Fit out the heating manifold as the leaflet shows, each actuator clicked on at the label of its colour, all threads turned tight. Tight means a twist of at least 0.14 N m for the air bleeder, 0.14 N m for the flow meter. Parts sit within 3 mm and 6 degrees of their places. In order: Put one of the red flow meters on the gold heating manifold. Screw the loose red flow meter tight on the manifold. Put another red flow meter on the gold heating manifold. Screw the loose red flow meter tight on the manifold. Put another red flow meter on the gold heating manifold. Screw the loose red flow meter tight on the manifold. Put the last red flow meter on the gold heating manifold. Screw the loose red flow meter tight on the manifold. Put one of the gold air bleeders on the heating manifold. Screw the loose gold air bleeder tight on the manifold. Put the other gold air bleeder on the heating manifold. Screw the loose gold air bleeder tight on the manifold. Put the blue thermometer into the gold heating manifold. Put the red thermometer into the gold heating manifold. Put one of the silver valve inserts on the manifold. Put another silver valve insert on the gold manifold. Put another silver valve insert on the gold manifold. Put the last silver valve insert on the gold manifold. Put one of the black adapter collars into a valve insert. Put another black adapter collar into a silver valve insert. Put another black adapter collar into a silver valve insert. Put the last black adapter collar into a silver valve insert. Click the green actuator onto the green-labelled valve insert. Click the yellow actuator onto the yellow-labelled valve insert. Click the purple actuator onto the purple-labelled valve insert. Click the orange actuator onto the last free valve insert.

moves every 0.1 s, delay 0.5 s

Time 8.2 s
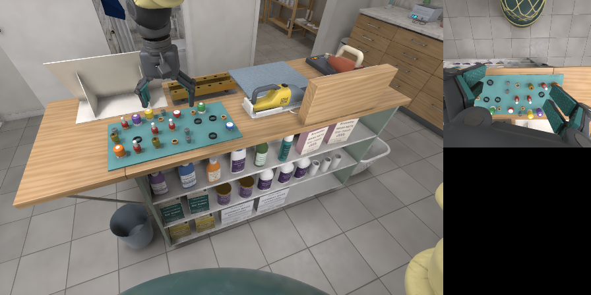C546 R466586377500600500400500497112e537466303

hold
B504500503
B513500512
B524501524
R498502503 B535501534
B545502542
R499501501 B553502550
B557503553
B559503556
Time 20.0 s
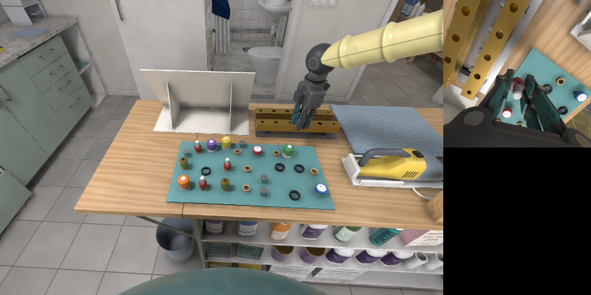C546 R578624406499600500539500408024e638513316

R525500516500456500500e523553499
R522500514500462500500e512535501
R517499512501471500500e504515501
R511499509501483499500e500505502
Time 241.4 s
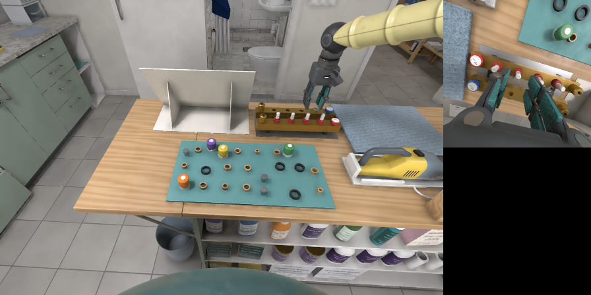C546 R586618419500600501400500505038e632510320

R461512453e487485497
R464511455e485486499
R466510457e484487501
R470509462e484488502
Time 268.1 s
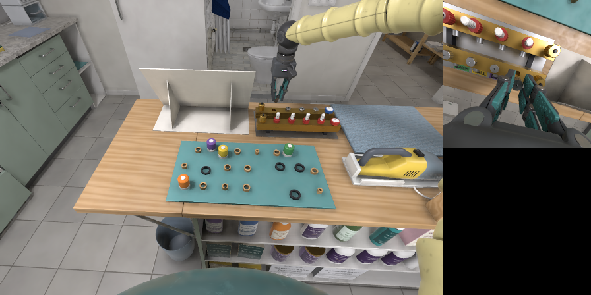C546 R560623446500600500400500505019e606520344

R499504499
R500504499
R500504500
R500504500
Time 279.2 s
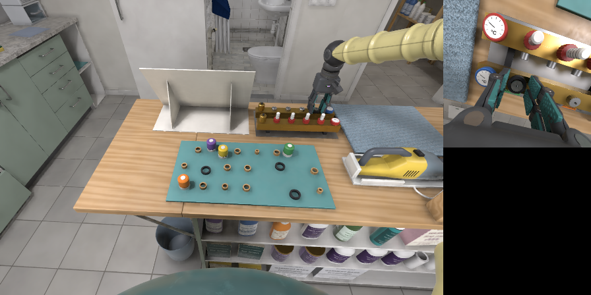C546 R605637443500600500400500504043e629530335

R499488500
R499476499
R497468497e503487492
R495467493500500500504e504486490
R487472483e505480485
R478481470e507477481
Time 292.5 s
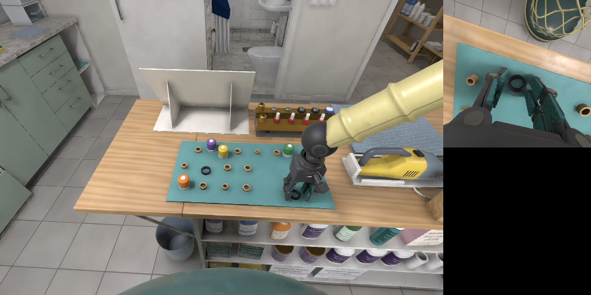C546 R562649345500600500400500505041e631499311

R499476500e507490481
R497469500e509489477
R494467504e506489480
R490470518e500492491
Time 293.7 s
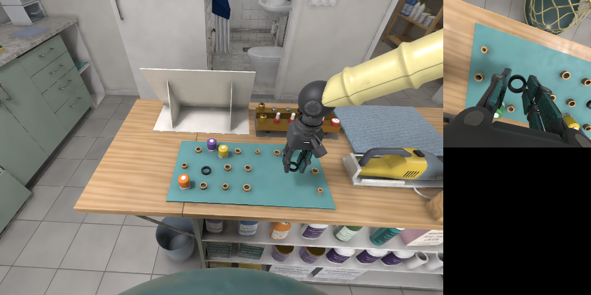C546 R560627364500600499400500505033e633495305

R513494562e488516525
R511494560e486517526
R510495557e485517525
R509496552e484516524
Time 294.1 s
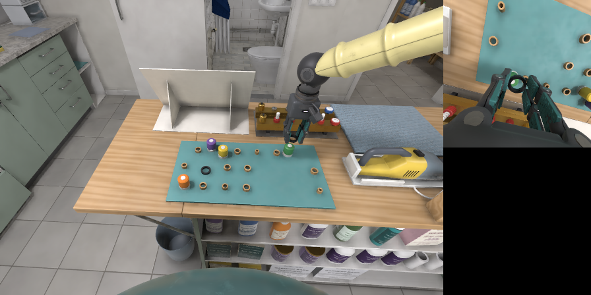C546 R565623392500600499400500505033e631502314

R508498546e484516522
R508499540e485515520
R506500535e487515518
R505502529
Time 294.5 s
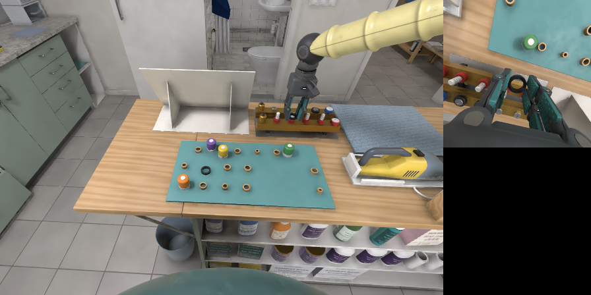C546 R570620419500600499400500505033e625510326

R504505523
R502506515501500499500
R501506508
R500504503
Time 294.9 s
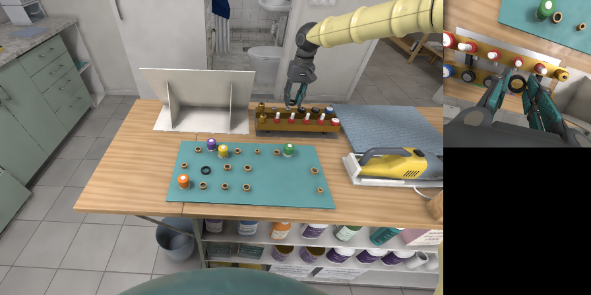C546 R574620437499600499400499505033e619517335

hold
hold
hold
R500508500
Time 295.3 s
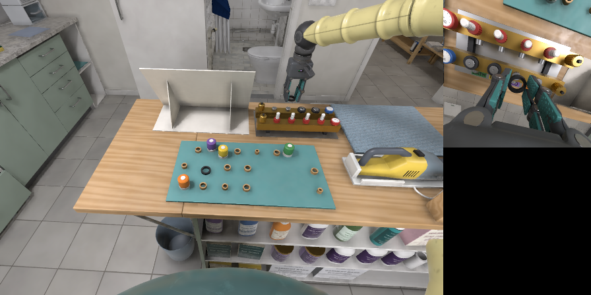C546 R575622445500600500400500505033e615521339

R500517500
R500521500
R500518500e502510504
R499513499
R499508499
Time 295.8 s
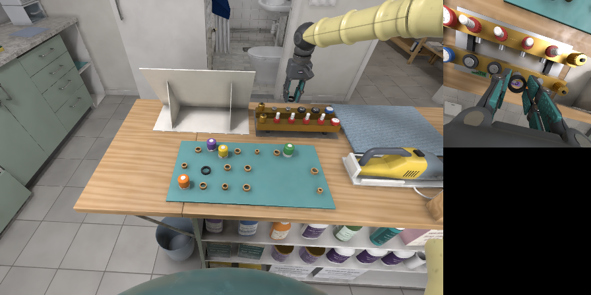C546 R575624445500600500400500505033e615522340

R499504500
R499503500
R500504500
R500504499
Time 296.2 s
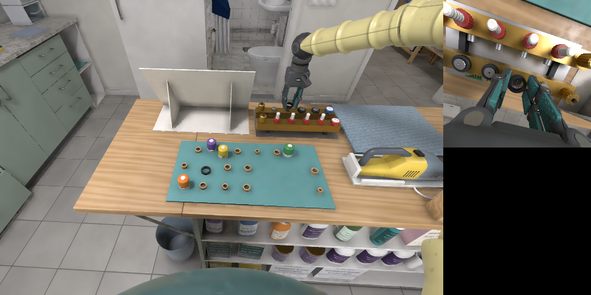C546 R575632445500600500400500505033e615526342

hold
hold
hold
R500503500
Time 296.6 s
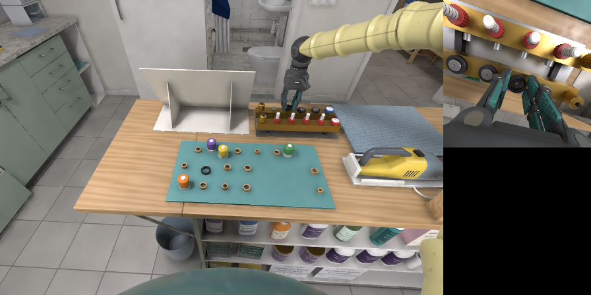C546 R575634445500600500400500505033e615527343

R500506500
R499505500
R499503500500500500510
hold
hold
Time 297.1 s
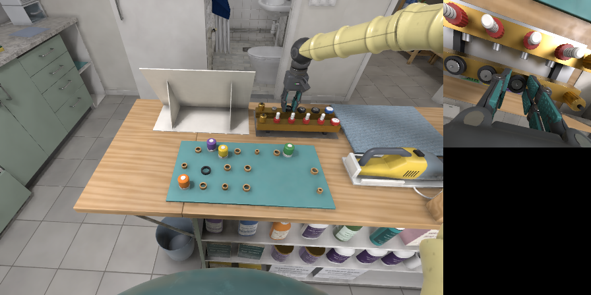C546 R575635445500600500400500505033e615527343

hold
hold
hold
R500488500
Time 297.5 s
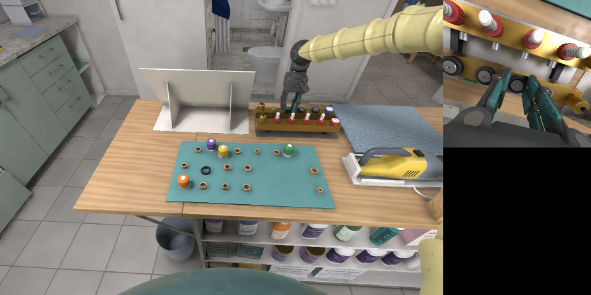C546 R575637445500600500400500505044e615528343

R499476499
R497468497e503486491
R494467493500500500504e504484490
R486474484e502480488
R476482474e501478487
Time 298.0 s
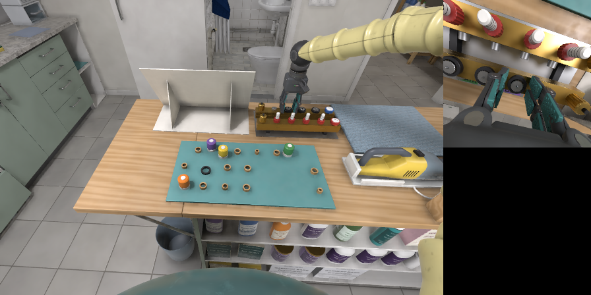C546 R575637445500600500400500505043e615527343

R466490463e499477486
R459495456e497476487
R456501453e494478489
R456504454e490480492
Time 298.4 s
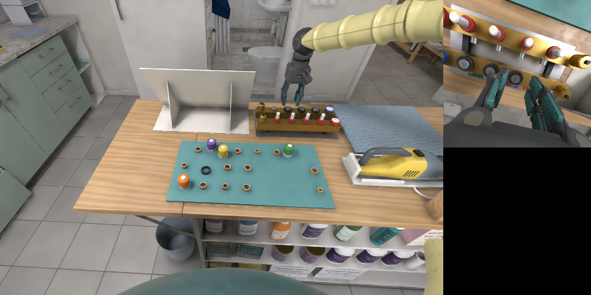C546 R574623443500600500400500505047e616520338

R454506456e486482495
R451506458e481484499
R449506460e476485501
R448506461e472486503
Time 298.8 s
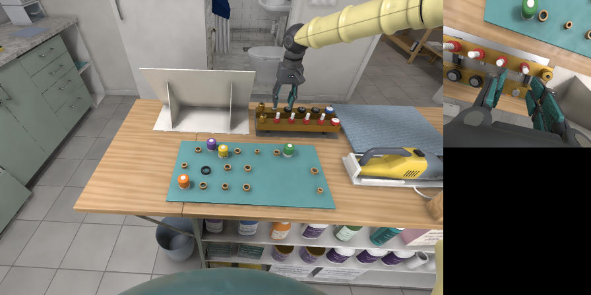C546 R558620426500600501400500505047e614509333

R448506462e469487504
R449507463e467488504
R451507464e466490504
R454506466e467491503
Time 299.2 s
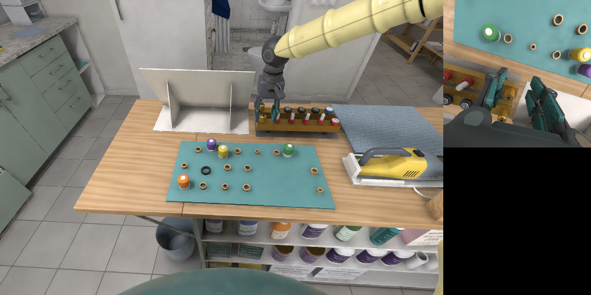C546 R538623407501600501400501505047e605501331

R459506470e469493503
R463507473e470494503
R469507477e473496503
R472507480e476498503
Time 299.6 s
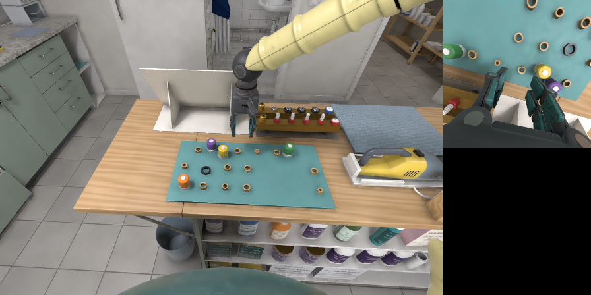C546 R515626390501600500400501505047e590495333

R478508483
R483509487
R488508492
R493507495
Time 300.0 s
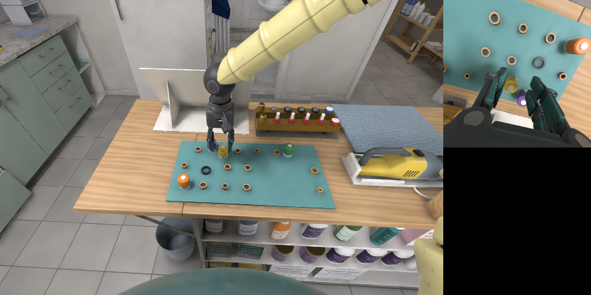C546 R498629377501600500400501505047e576492334

R497505498
hold
hold
hold
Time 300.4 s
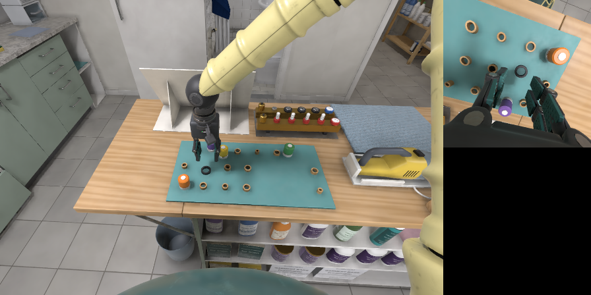C546 R489633371501600500400501505047e567492335

hold
R500508499
R501516499e495507507
R501521499e493510509
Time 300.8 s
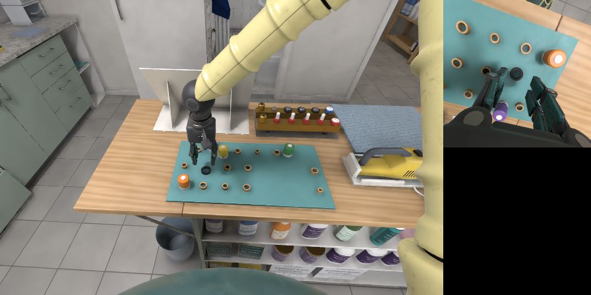C546 R488634370500600500400500505047e566492336

R500521500e491510508
R500519499e490509507
R500516499e492507506
R500512500e494505504
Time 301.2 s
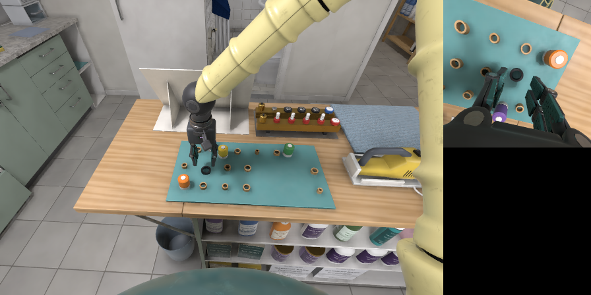C546 R488638370500600500400500505047e565494338

R500509500501500500460e495504503
R500505500501500500460e497502502
R500501500500499500460e499500501
R499500499500499500466
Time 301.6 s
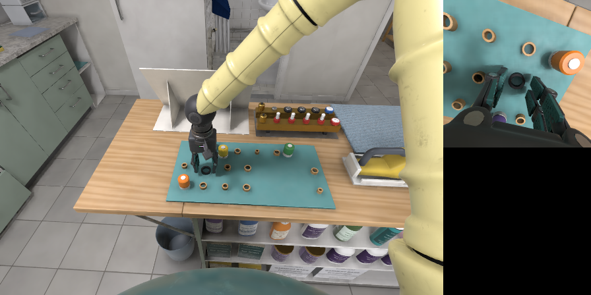C546 R488646370500600500400500505047e562498341

R499501499500500500500
R500500500
hold
hold
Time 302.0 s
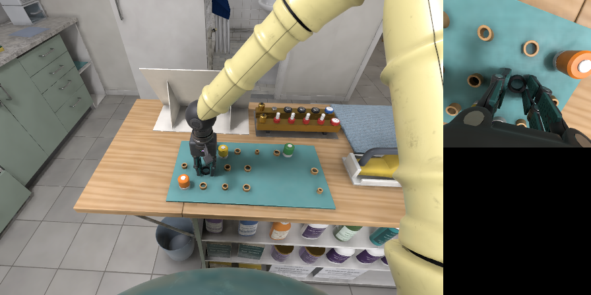C546 R488649370500600500400500504033e560499342

hold
hold
hold
hold
R500490500
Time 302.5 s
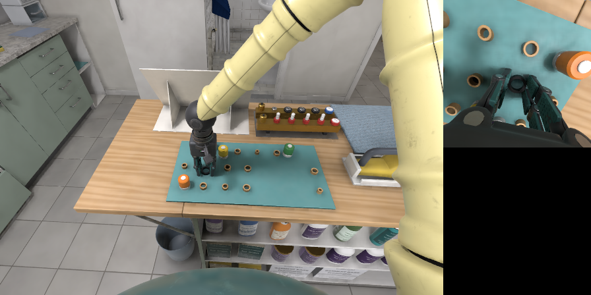C546 R488649370500600500400500504033e560499342

R500479500
R501470501e518488489
R505467503
R515471510
R524475519
R535480527e541503495
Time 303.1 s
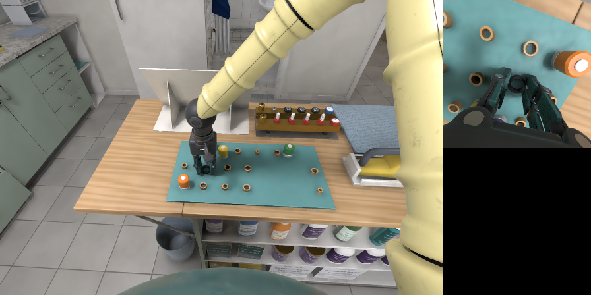C546 R488645370500600500400500504033e562496340

R543484533e545507496
R548488536e543509496
R548491536e538509496
R548493536e535511497
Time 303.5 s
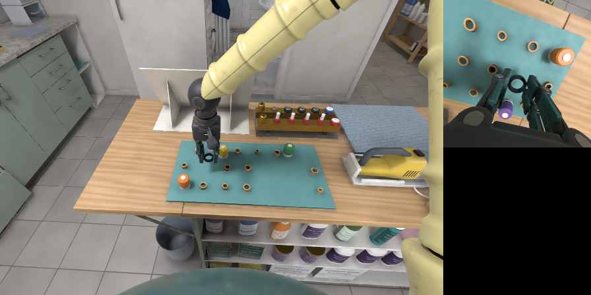C546 R495631374500600500400500504033e573492335

R548494537e532512497
R549495537e529513497
R548495537e527514498
R546494537e523514499
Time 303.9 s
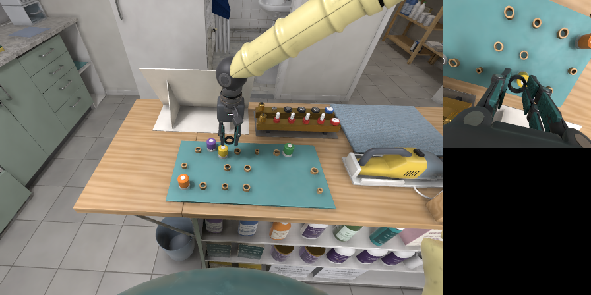C546 R514625389500600500400500504033e593496333

R544494538500501499500e518514501
R537495540e511516506
R529496543e504516509
R520498542e496516513
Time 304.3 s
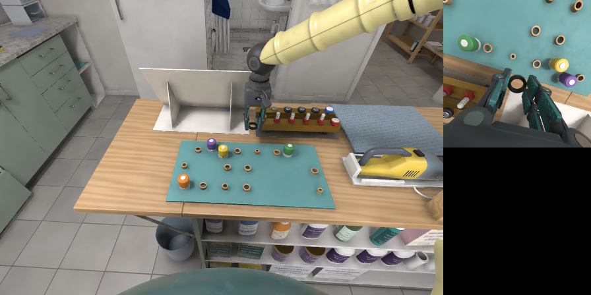C546 R536623406500600500400500504033e607502331

R514499539e492515514
R510499535e491514513
R507500530e491514513
R505502525
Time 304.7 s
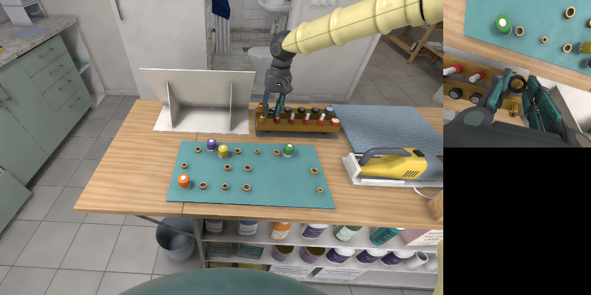C546 R553621423500600499400500505033e613510334

R504504520
R502506513
R501506507501500500500
R500503503
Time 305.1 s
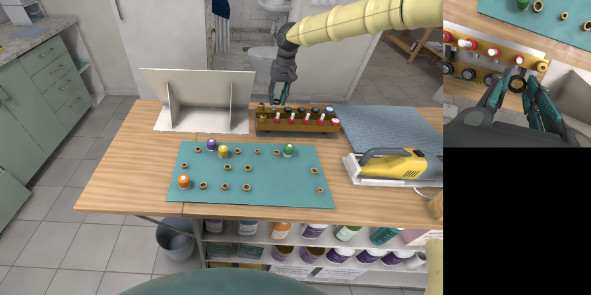C546 R559620439500600499400500505033e609517340

hold
hold
hold
R500500500
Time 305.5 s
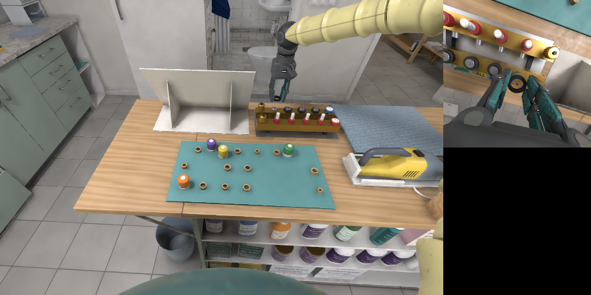C546 R560623445500600500400500505033e607521344

R500505500
R499513499
R499518499
R500519499
R500516499e502509503
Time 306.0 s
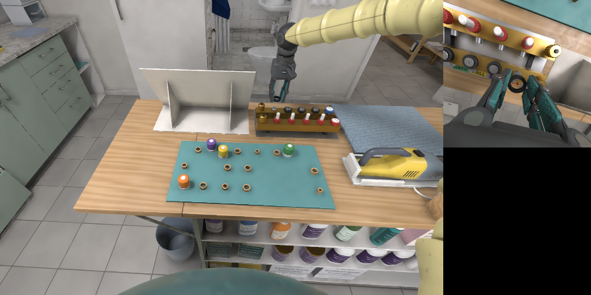C546 R560623446500600500400500505033e607521344

R499510500
R499505500
R499504499
R499504499
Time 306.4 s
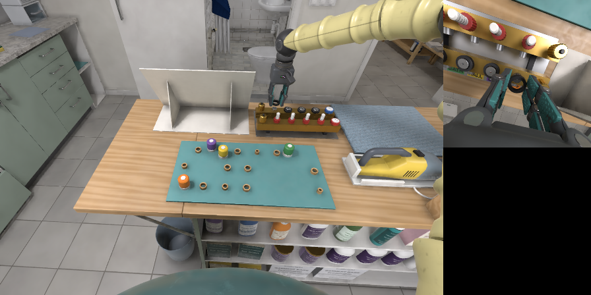C546 R560630445500600500400500505033e606524345

R500504500
R500503500
hold
hold
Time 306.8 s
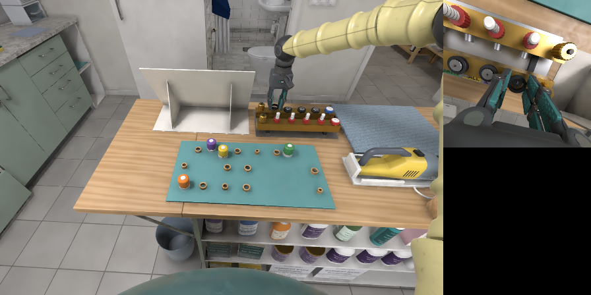C546 R560634445500600500400500505033e607526346

hold
hold
R500503500
R500505500
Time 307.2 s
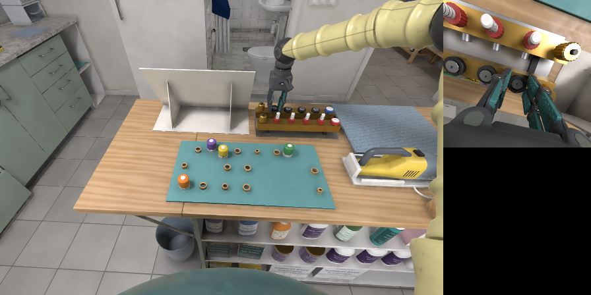C546 R560635445500600500400500505033e606526346

R499505499
R499502500500500500510
R499502500
hold
hold
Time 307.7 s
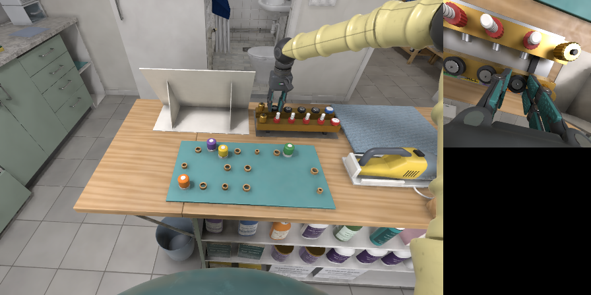C546 R560636446500600500400500505033e606527347

hold
hold
hold
R500488499
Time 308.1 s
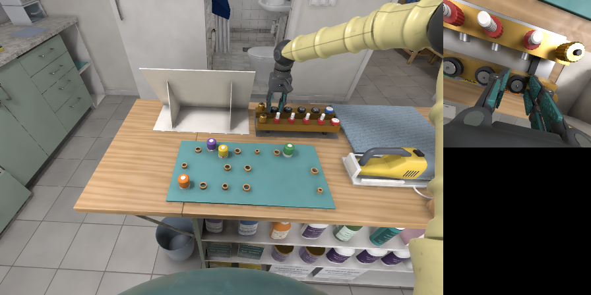C546 R560637446500600500400500505043e606527347

R500476499
R500467497e505485491
R500466492500500500508e507484489
R501471481e512479483
R503481466e518477478
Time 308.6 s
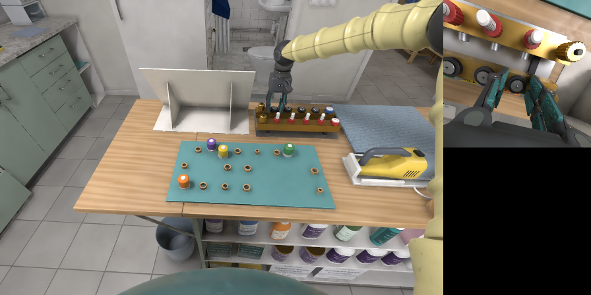C546 R560637445500600500400500505043e606526346

R505489451e525475471
R506496441e529475467
R506502439e528479467
R505505442e525484470
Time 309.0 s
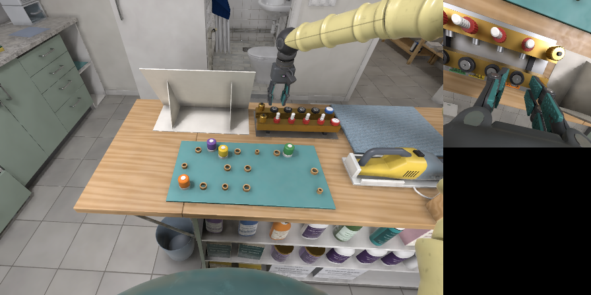C546 R561623443500600500400500505051e610518341

R504509447e521489474
R504511453e517492479
R504515461e513496486
R503518469e509499492
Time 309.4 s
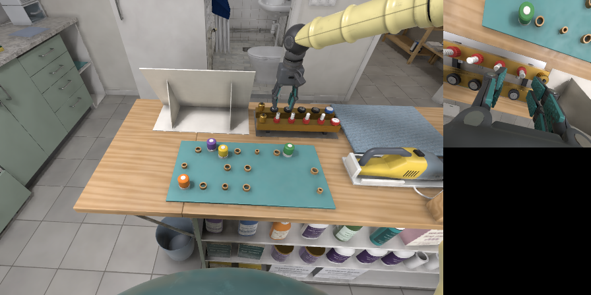C546 R563619421500600501400500505051e621508327

R501520479e505503498
R501520487
R500516493
R499512497
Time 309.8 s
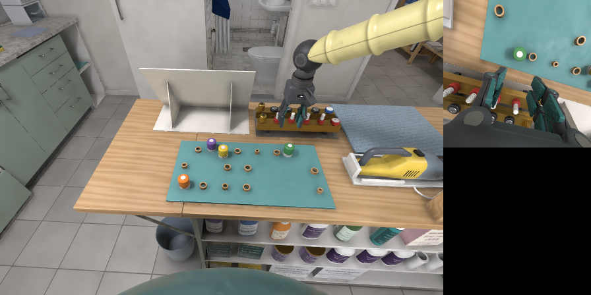C546 R565623399500600501400500505051e629503317

R500506499
R500502500
hold
hold
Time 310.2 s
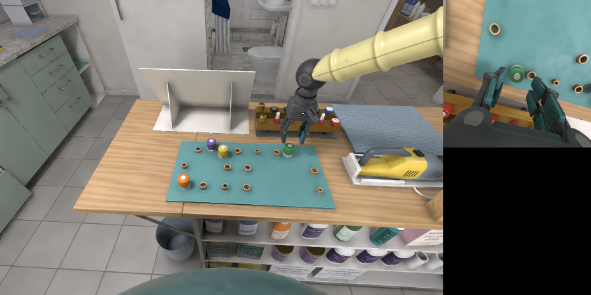C546 R566632390500600500400500505051e630504317

R500505500
R500511501
R500515501e500508507
R500515501
